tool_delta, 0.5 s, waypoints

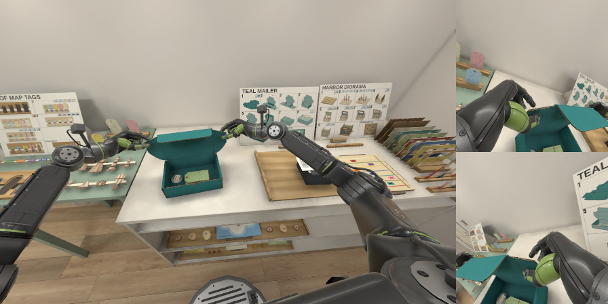R -22 386 520, -90 40 -16, -17 0 99, 13, tips 15 26 124, 16 65 125, 6 44 74, -10 40 66, -21 39 59. L -312 383 458, 89 39 24, 26 0 -97, 5, tips 16 -32 123, 17 -60 123, 7 -44 73, -10 -40 65, -21 -39 58. Base. Camera 1405, 0 69 73, 100 0 0

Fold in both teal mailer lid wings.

R500500500500500500490t500507501i500492501m500500501r500500500l500500500 L500500500500500500499t499498502i499500502m500500501r500500501l500500501 B500500500
